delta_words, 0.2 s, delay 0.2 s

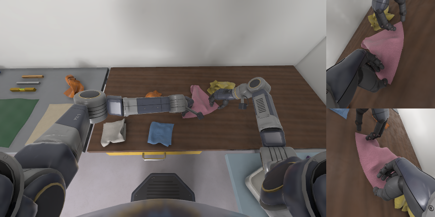R 303 640 425, 0 100 -1, -87 0 49, 26, tips 16 26 124, 21 67 126, 4 67 125, -13 68 122, -28 70 109. L 126 642 384, 0 100 0, -56 0 -83, 26, tips 15 -27 124, 21 -68 126, 4 -67 126, -12 -68 122, -28 -70 109. Base. Head 0 57. Camera 1471, 0 84 54, 100 0 0

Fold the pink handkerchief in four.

R down 10 open 1t500500500m500500500r500500500l500500500 L down 8 close 1t500500500i500500500m500499500r500500500l500500500 B500500500
